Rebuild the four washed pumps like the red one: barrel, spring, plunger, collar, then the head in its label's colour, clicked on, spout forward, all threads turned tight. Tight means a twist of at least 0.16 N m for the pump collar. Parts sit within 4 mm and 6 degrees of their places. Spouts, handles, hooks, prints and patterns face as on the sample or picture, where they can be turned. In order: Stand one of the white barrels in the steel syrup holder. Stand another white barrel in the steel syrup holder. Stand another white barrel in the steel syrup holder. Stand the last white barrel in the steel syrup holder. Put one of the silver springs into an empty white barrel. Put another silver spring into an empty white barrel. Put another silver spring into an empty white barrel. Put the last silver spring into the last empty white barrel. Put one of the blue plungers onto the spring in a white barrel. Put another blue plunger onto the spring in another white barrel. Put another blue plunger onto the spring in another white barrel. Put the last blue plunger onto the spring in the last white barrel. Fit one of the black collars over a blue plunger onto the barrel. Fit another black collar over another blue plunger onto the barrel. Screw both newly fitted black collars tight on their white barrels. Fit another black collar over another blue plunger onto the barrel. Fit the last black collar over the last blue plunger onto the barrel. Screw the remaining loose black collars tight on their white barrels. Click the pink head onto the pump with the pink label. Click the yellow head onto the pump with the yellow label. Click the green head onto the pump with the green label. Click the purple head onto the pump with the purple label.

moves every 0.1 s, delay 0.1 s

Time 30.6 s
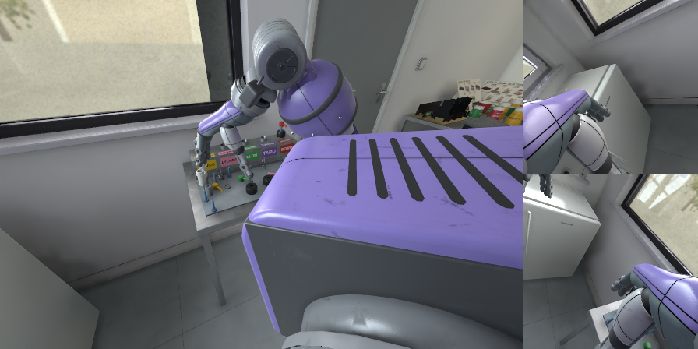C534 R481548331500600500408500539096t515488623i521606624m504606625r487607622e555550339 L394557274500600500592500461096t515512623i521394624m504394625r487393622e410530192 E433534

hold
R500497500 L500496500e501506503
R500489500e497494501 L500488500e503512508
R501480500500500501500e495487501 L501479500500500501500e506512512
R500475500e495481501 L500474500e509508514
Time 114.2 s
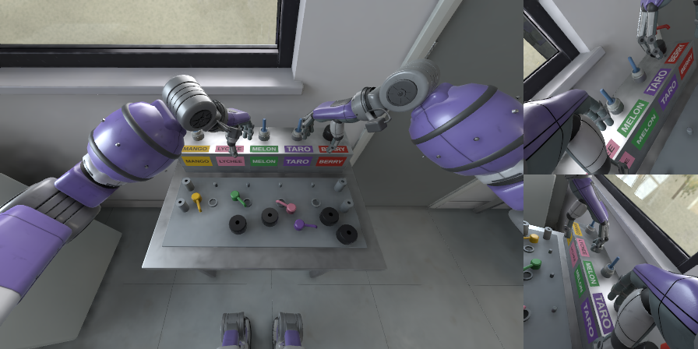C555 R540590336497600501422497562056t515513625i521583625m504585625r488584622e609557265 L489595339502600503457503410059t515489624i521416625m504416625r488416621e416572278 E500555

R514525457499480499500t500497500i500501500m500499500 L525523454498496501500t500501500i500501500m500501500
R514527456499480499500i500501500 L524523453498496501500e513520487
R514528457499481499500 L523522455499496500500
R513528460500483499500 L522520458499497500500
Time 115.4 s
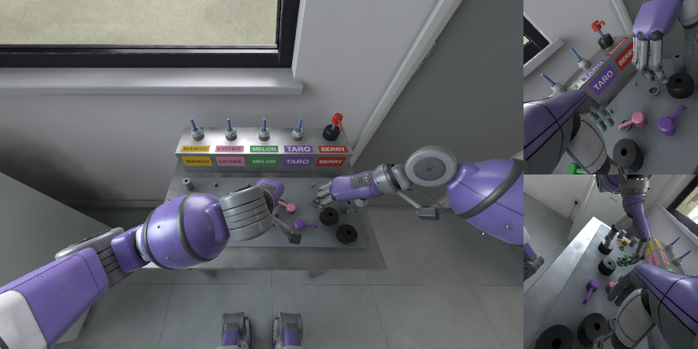C555 R551613302500600500402500518057t515511625i521583625m504583626r488584622e620552244 L507613302500600500465500406058t515490624i521417625m504417625r488416621e428588266 E500555

R500505500 L500506500
R500510499 L500513500499500500500
R500515499 L500521500e496501496
R500518500 L500524500
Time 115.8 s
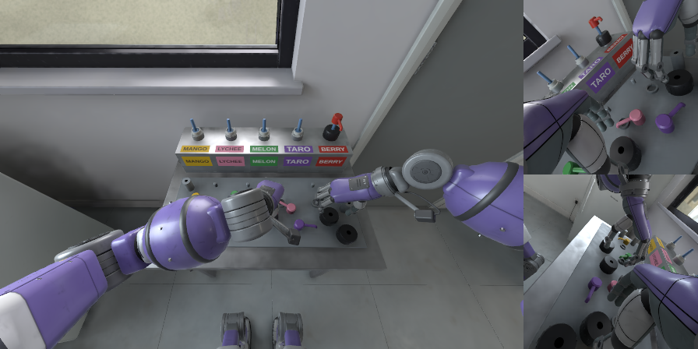C555 R551616302500600500402500518057t515511625i521583625m504583626r488584622e620553244 L507617302500600499465499406058t515490624i521417625m504417625r488416621e427589265 E500555

R500520500 L500522500
R500519500 L500517500
R501516500 L500512500
R500513500 L500508500
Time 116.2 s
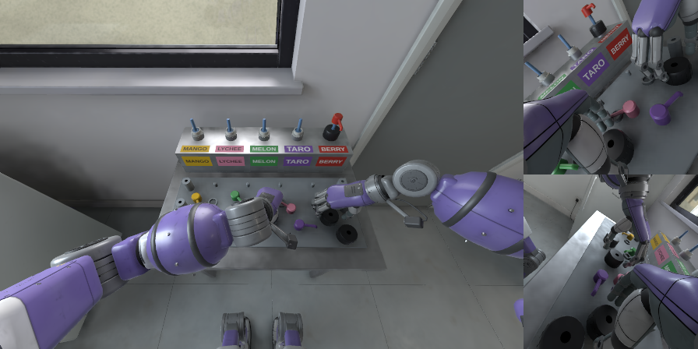C555 R551624302500600500402500518057t515511625i521583625m504583626r488584622e618557244 L508625302500600499465500406058t515490624i521417625m504417625r488416621e426590263 E500555

R500508500 L500504500
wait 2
L500500500
Rt500502500i500497500m500497500r500497500 Lt500497500i500503500m500503500r500503500
Rt500505500i500495500m500495500r500495500 Lt500495500i500505500m500505500r500505500
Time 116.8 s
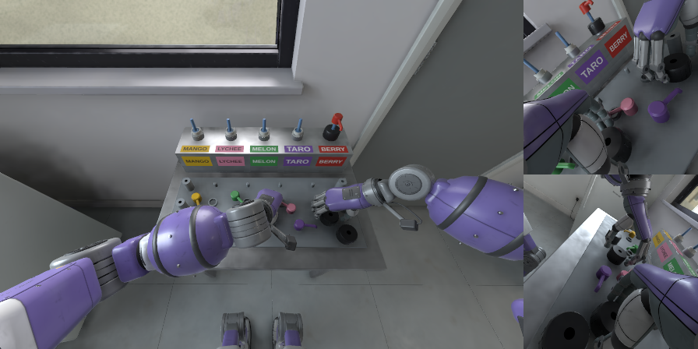C555 R551626302500600500402500518056t515511625i521582625m504582626r488583622e618558244 L508626303500600499465500406057t515489624i521418626m504417625r488417621e426590262 E500555

Ri500495500m500495500r500495500 Lm500505500r500505500
Rt500504500i500495500m500494500r500495500 Lt500496500i500505500m500505500r500505500
Rt500504500i500495500m500494500r500495500 Lt500496500i500505500m500505500r500505500
Rt500504500i500495500m500494500r500495500 Lt500496500i500505500m500505500r500505500
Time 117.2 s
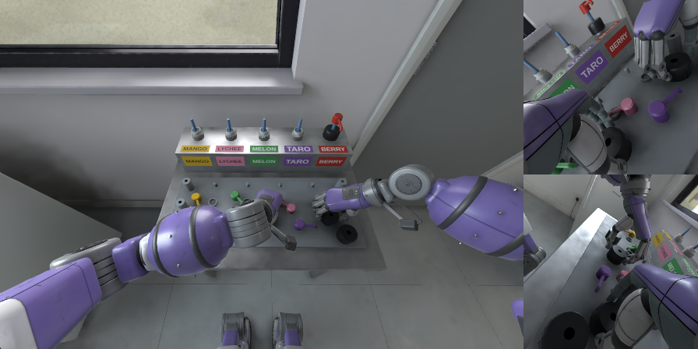C555 R551626302500600500402500518045t515515625i521575625m504576626r488576622e618558244 L508626303500600499465500406046t515485625i521424626m504424626r488424621e426590262 E500555

Rt500499500i500495500m500500499r500494500 Lt500499500i500501500m500501500r500505500
Rt500505499i500498500m500498499r500495500 Lt500493499i500503499m500501499r500504500
Rt501512498i500496499m500497499 Lt501486498i500507499m500503499
Rt501519497i500493498m500494499 Lt501482497i500509499m500505499
